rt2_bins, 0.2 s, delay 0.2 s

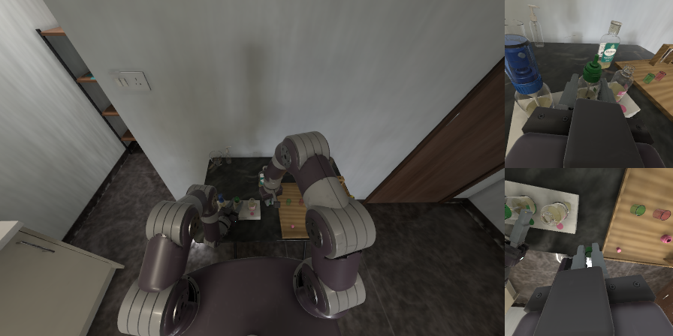R 425 -131 164, 1 -1 -100, 27 -96 1, 14. L 477 27 93, 85 -50 -18, -50 -86 0, 39. Base. Head -6 49. Camera 20 -8 888, 66 -7 -75, -10 -100 0

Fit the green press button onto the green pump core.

0 138 161 139 128 128 139 255 128 128 128 128 128 128 177 128 128 128 128 128
